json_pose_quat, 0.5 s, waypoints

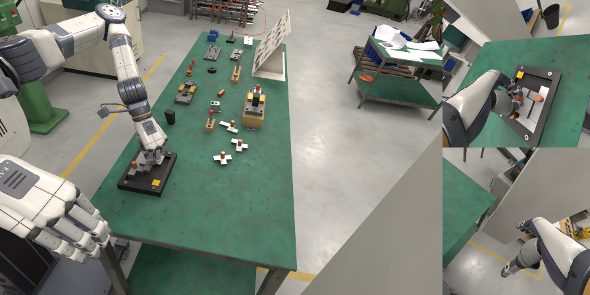R 432 -157 315, 0 0 -100, 100 0 0, 96, tips 15 -12 123, 21 106 124, 4 106 125, -13 107 122, -28 104 102. L 381 238 56, -8 4 -100, -78 62 8, 8, tips 15 -33 124, 23 -55 126, 6 -56 125, -9 -40 63, -19 -35 59. Camera 659 -319 677, -6 73 -68, 98 17 9
{"right": {"position": [0.432, -0.157, 0.315], "rotation": [0.000, 0.707, 0.707, 0.000], "gripper": 0.096, "thumb": [0.015, -0.012, 0.123], "index": [0.021, 0.106, 0.124], "middle": [0.004, 0.106, 0.125], "ring": [-0.013, 0.107, 0.122], "little": [-0.028, 0.104, 0.102]}, "left": {"position": [0.381, 0.238, 0.056], "rotation": [0.028, 0.435, -0.899, -0.033], "gripper": 0.008, "thumb": [0.015, -0.033, 0.124], "index": [0.023, -0.055, 0.126], "middle": [0.006, -0.056, 0.125], "ring": [-0.009, -0.040, 0.063], "little": [-0.019, -0.035, 0.059]}}

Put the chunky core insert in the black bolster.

{"left": {"position": [0.381, 0.238, 0.053], "rotation": [0.028, 0.435, -0.899, -0.034], "gripper": 0.000, "thumb": [0.016, -0.043, 0.121], "index": [0.022, -0.048, 0.124], "middle": [0.006, -0.052, 0.123], "ring": [-0.010, -0.040, 0.063], "little": [-0.019, -0.035, 0.060]}}
